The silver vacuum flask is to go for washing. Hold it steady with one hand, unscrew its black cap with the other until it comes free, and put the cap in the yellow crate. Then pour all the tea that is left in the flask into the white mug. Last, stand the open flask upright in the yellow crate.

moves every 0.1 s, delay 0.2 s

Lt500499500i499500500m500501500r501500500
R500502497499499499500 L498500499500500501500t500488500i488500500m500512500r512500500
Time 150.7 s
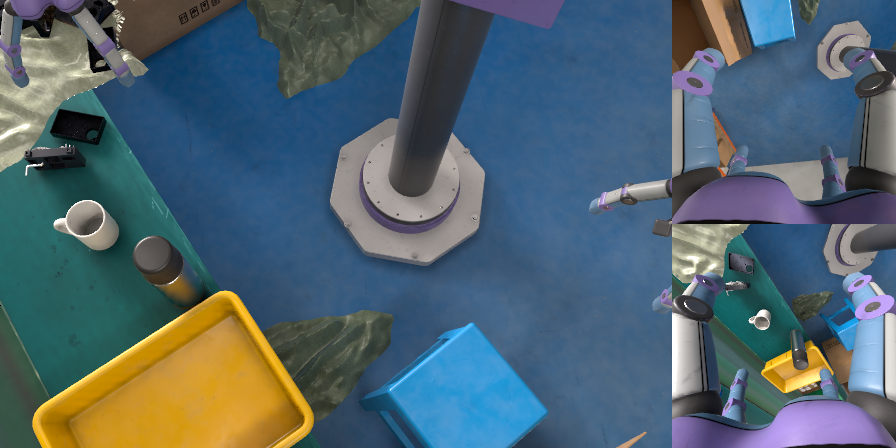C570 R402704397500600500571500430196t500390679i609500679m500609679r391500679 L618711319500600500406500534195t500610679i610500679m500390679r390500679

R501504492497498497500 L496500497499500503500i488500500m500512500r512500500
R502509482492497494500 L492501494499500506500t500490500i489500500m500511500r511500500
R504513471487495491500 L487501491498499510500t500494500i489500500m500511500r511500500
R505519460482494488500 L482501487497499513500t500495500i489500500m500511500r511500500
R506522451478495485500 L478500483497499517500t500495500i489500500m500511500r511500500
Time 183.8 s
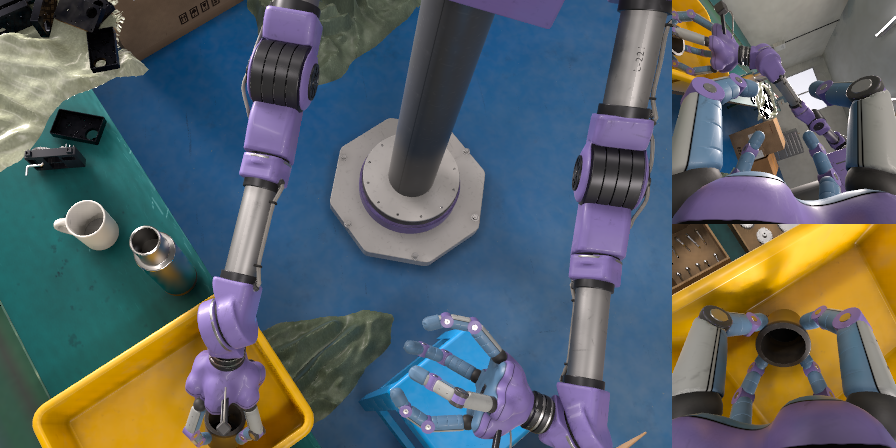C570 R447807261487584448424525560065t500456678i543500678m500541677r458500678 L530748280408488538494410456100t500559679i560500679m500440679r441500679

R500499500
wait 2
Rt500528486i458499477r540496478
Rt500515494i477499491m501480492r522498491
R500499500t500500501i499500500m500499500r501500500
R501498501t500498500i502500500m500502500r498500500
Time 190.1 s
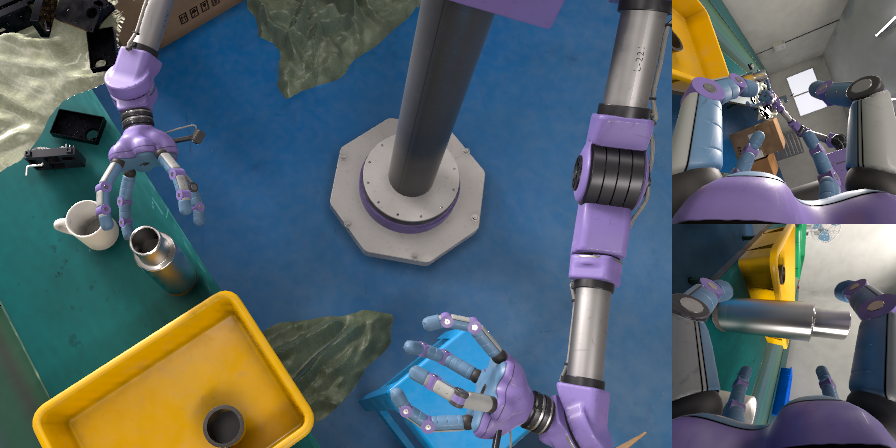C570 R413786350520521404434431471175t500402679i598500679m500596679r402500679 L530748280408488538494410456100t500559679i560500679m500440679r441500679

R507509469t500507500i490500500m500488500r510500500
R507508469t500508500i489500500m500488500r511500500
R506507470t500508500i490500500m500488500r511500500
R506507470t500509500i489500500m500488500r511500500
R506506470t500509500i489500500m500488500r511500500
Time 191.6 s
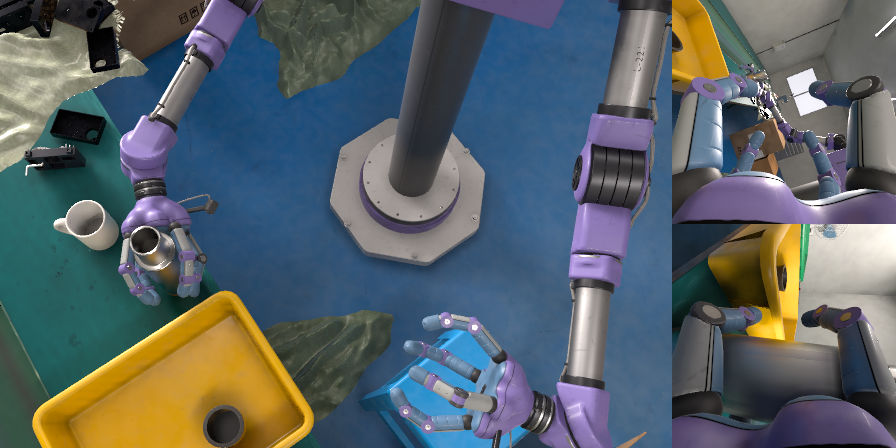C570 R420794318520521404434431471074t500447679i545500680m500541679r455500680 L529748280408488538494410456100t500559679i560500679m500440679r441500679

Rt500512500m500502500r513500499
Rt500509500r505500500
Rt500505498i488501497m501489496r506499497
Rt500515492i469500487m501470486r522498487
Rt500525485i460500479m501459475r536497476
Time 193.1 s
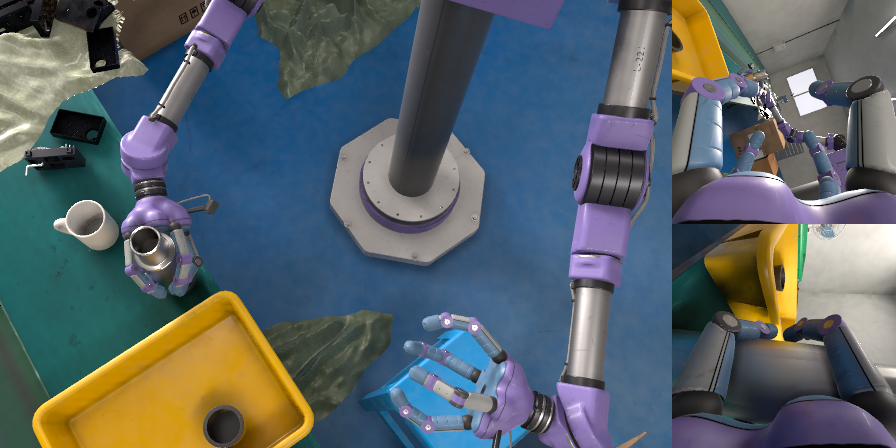C570 R420793318520519404434431472019t500474673i516496669m496513668r484503671 L529748280408488538494410456100t500559679i560500679m500440679r441500679

R496470510496503494500t499519489r526488483
R493468516494505491500
R492467522493506488500t499519489i488511494m506484493r526488483
R491466525493507485500t499519489m507485493r526488483
R491465526493508483500t498519489m507484492r526487483
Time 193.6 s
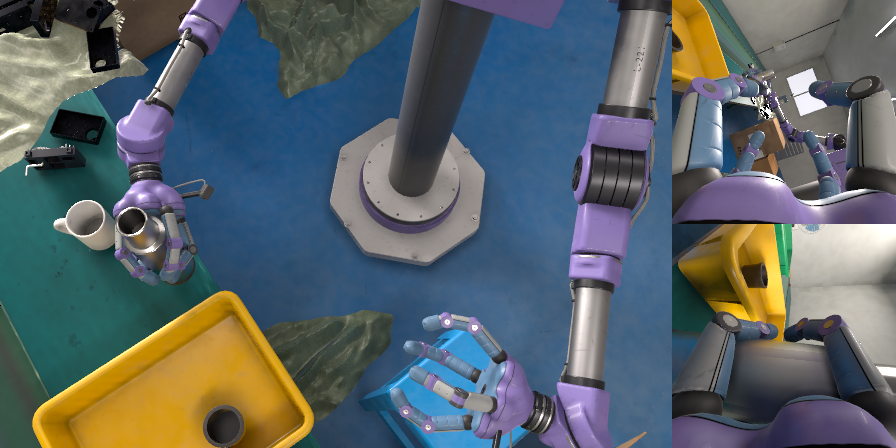C570 R418780323517512402427435479018t500475672i517496669m495513669r484502671 L530748280408488538494410456100t500559679i560500679m500440679r441500679

R491471523495508482500t498519489m508483491
R491481518497507481500t498519489i489510495
R491495513498506480500t498519489i489511495r525486483
R490509509500505479500t498519489
R490520505501505480500t498519489m509484492
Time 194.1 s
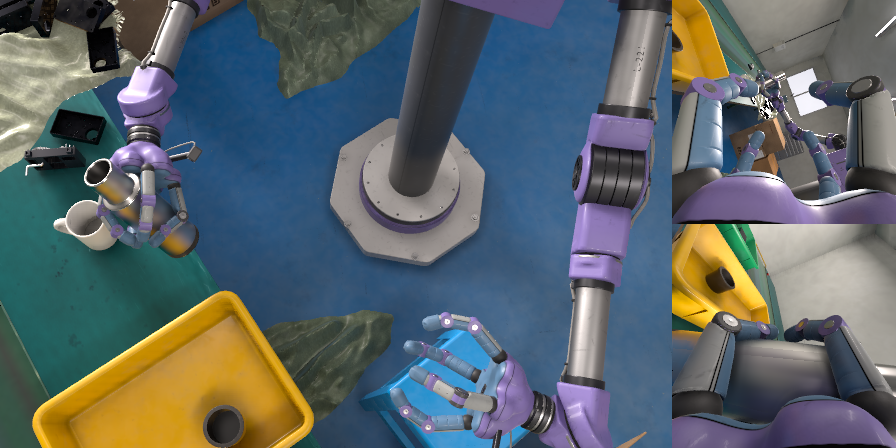C570 R413765335505499400408461496019t500475672i517497669m495514669r484502670 L530748280408488538494410456100t500559679i560500679m500440679r441500679

R491525503501505481500t498519489i489511495r525485484
R494526502501504481500t498519489
R495526502502503481500t498519488
R496525501503503482500t498519488i489512495
R498524502504503482500t497519488m510484492r525484483
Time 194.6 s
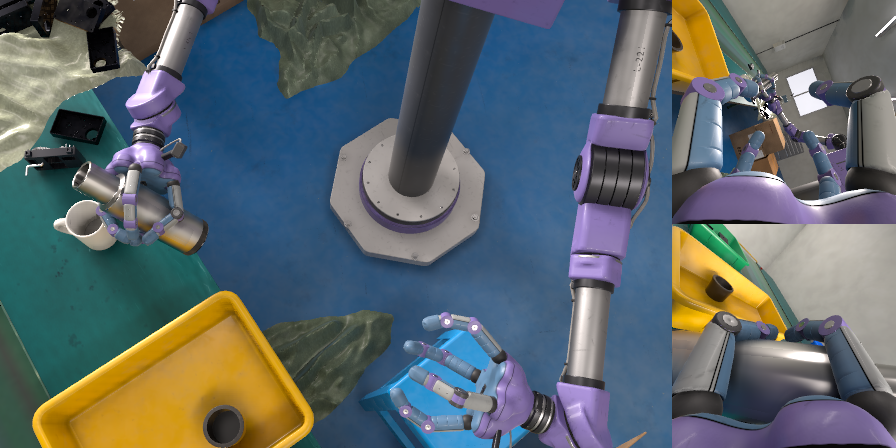C570 R408774338496498400400497504019t500475672i517498669m495514670r484502670 L529748280408488538494410456100t500559679i560500679m500440679r441500679

R499522502504503482500t497519489
R499520502504502482500t497519489
R501517501504502484500t497519489i489512495m511484492r525484484
R502515501504501486500t497520489
R501512502503501488500t497520489r525483484
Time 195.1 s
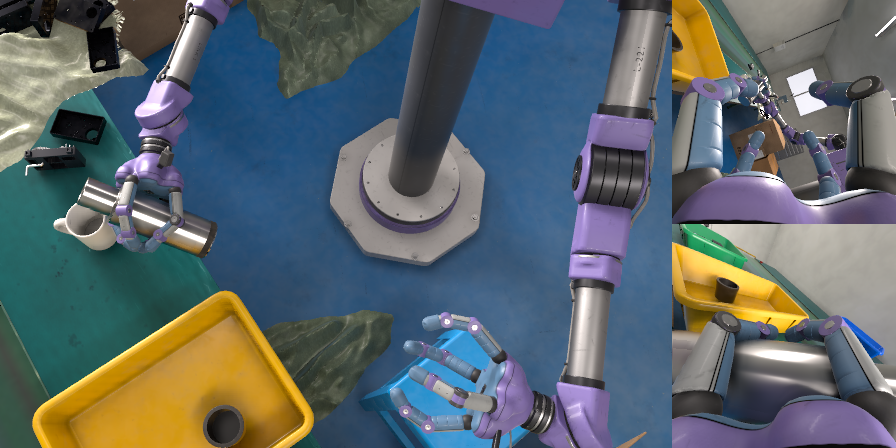C570 R406787338491505401405529510019t500476671i517498670m495514670r484501670 L529748280408488538494410456100t500559679i560500679m500440679r441500679

R500507502502501492500t497520488
R501503501502500496500t497520488r525483483
Rt497520488m512485492
R500500501501500499500t497520489i489513494r525482483
R500499501501500499500t497519489
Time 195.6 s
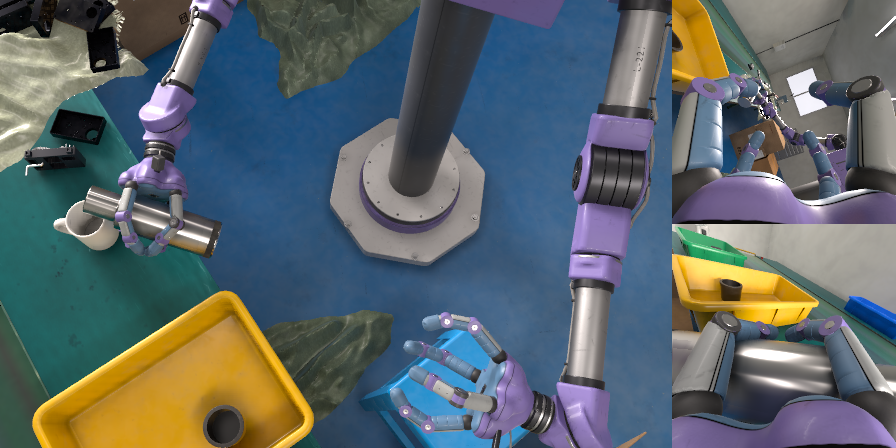C570 R407793338491510401411545513019t500476671i518498670m495514670r484501670 L530748280408488538494410456100t500559679i560500679m500440679r441500679

Rt497520489m512485493
R499500501501500499500t497520489i489512495
R499500501t497520489r525481483
R500500500501499498500t497520489m513484492
R502501500502498497500t497520488
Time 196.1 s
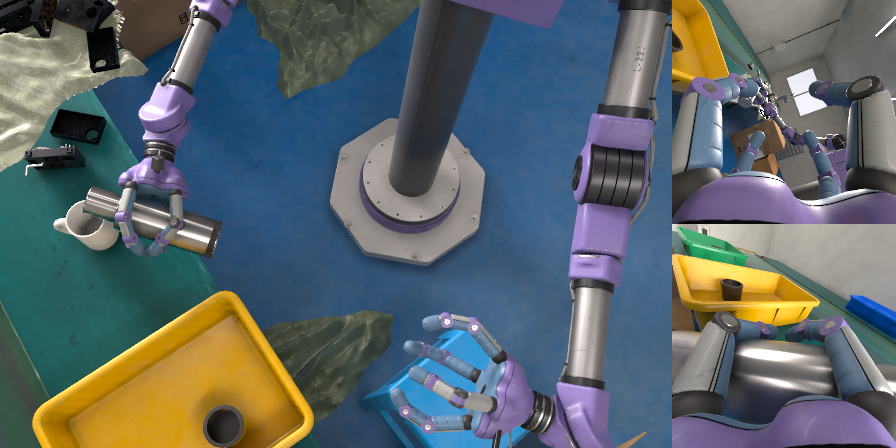C570 R407793338491511401412545513020t500476671i517499669m495515670r484501670 L529748280408488538494410456100t500559679i560500679m500440679r441500679

R503504500503496495500t497520488
R504507500504494492500t497520488
R503507500504494490500t497519489
R501505501504495490500t497519489
R500501501503496491500t497519489m514484491
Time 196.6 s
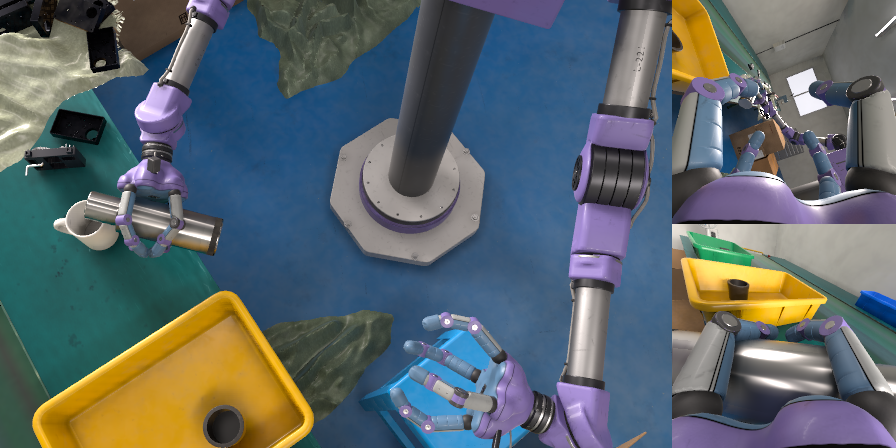C570 R408795338497514401414551509020t500476671i518499670m495515670r484501670 L529748280408488538494410456100t500559679i560500679m500440679r441500679

R500498501503498492500t497519489
R500497501502499493500t497519489
R500496501502500494500t497519489i488513494m514485492
R499497501502500495500t500516493i479501487m505477485r525499485
R499496501502500496500
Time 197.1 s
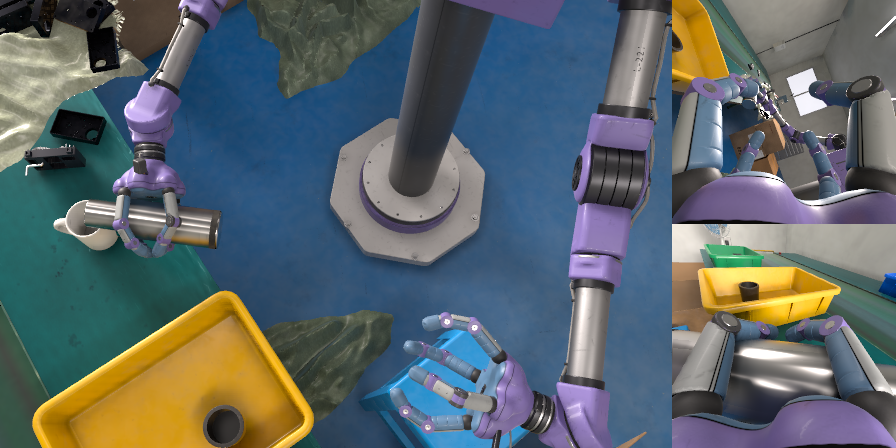C570 R409796338505517402422563507019t500475671i518499670m495514670r485501670 L530748280408488538494410456100t500559679i560500679m500440679r441500679

R499496501502500496500
R500496500502500496500i485505492m505478486r525497485
R500497500501500496500
R499496501501500496500
R499496501502500496500
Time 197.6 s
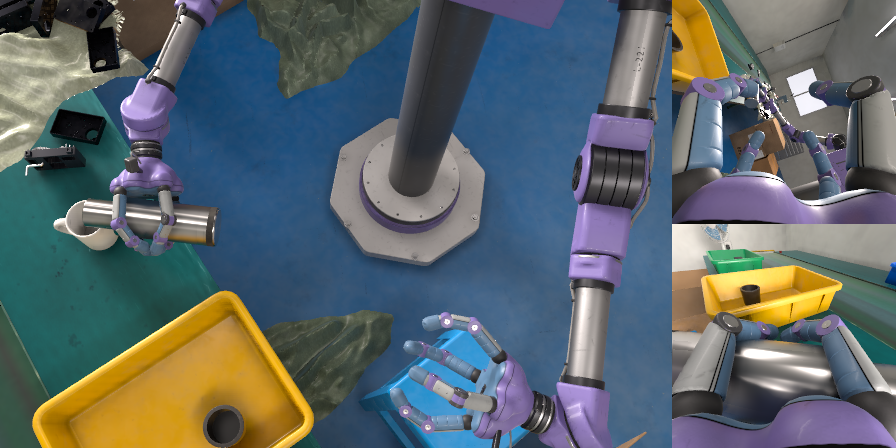C570 R409794338507519402428568508018t500476672i512494665m495513669r484503670 L529748280408488538494410456100t500559679i560500679m500440679r441500679

R500496501502499496500
R500496501502499496500
R499496501502500496500
R499496500501500496500
R499496500501500496500
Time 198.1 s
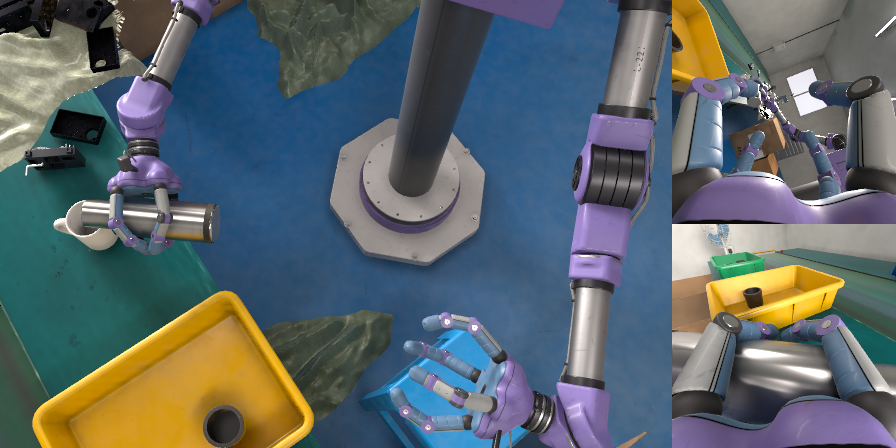C570 R409793339509520402432573509018t500476672i513494665m495513669r484504670 L529748280408488538494410456100t500559679i560500679m500440679r441500679

R499496501502500496500
R499496501502500496500
R499496501502500496500
R499496501501499496500
R499496501501499496500
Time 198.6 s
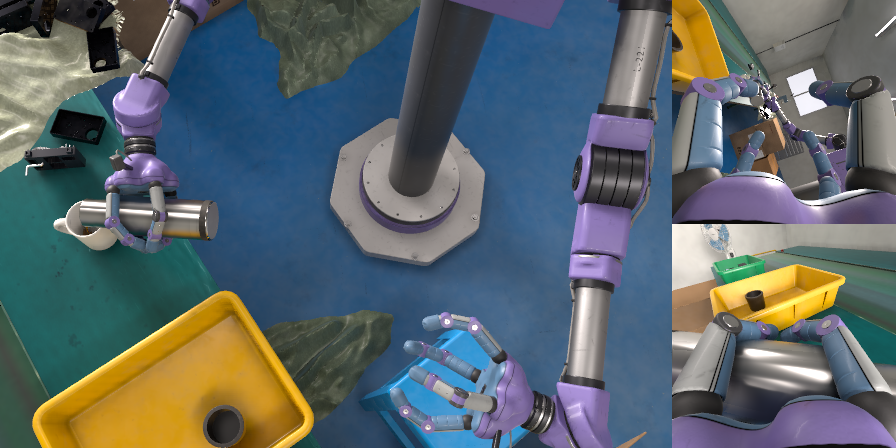C570 R408791339510520403438578510018t500476672i513494665m495513669r484503670 L530748280408488538494410456100t500559679i560500679m500440679r441500679

R499496501502500496500
R499496501502500496500
R498496501502500496500
R498496501502499496500
R498495501501499496500
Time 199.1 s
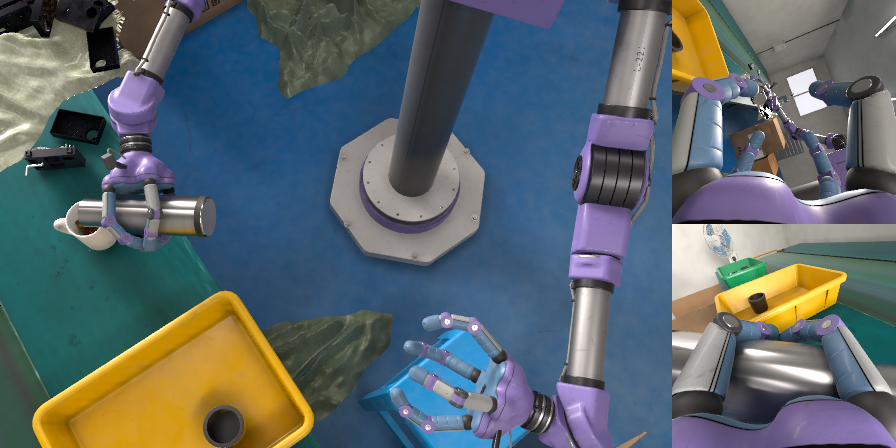C570 R408789339512521403443582511018t500476672i513494665m495513669r484503670 L530748280408488538494410456100t500559679i560500679m500440679r441500679

R497494501502499495500
R496494501502500494500
R496493501502499492500
R495491502503499490500
R492488501503498488500
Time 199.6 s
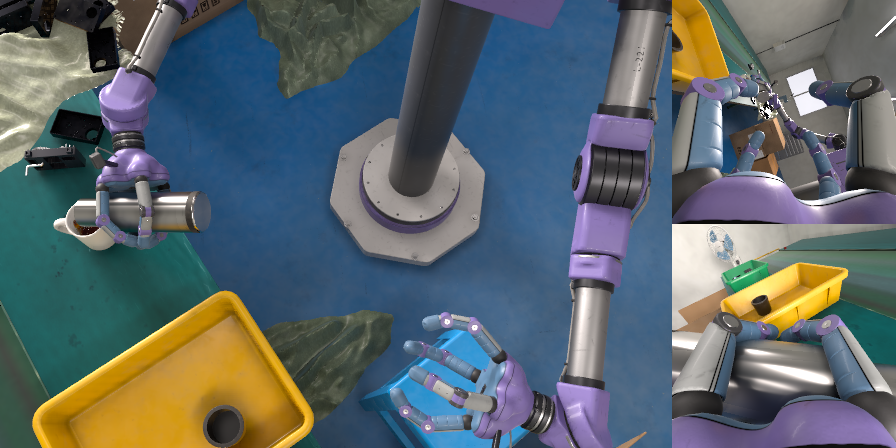C570 R407787339515522404451586512018t500476672i513494665m495513669r484503670 L529748280408488538494410456100t500559679i560500679m500440679r441500679

R491486502504497485500
R490486502504497483500
R489486503504497483500
R489486502504496483500
R489487502504496483500
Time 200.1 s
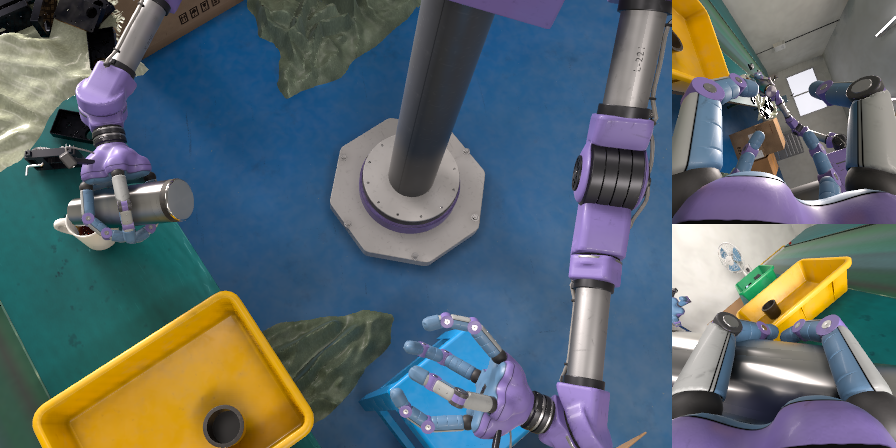C570 R403781340524522405473595515018t500476672i513494665m495513669r484503670 L529748280408488538494410456100t500559679i560500679m500440679r441500679

R490489502503497485500
R493493501502498490500
R496496500501498495500
hold
hold
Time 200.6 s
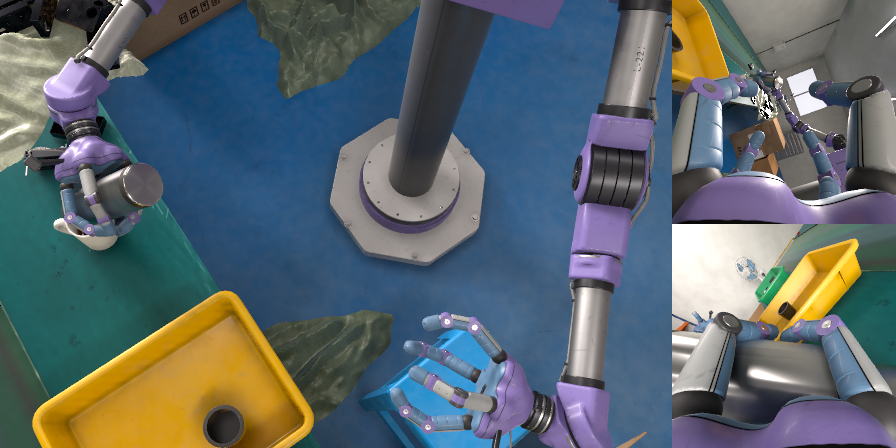C570 R398775342535518408499598519018t500476672i513494665m495513669r484503670 L529748280408488538494410456100t500559679i560500679m500440679r441500679

hold
hold
hold
hold
hold
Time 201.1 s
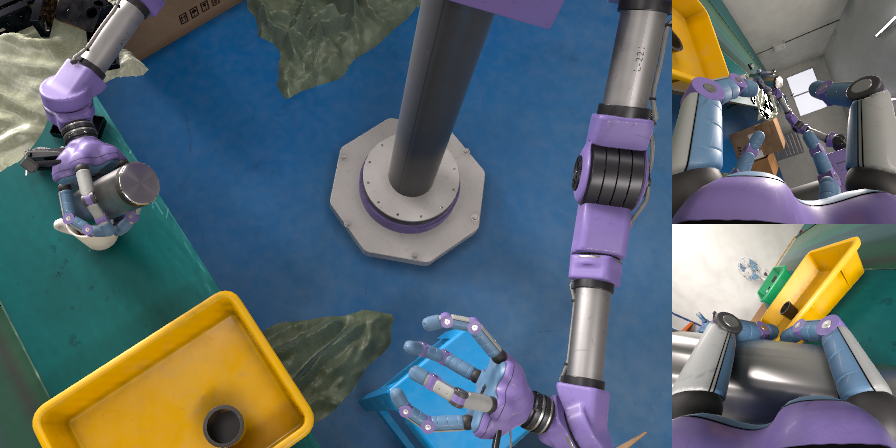C570 R398775341536518409500598519018t500476672i513494665m495513669r484503670 L529748280408488538494410456100t500559679i560500679m500440679r441500679

hold
hold
hold
hold
hold
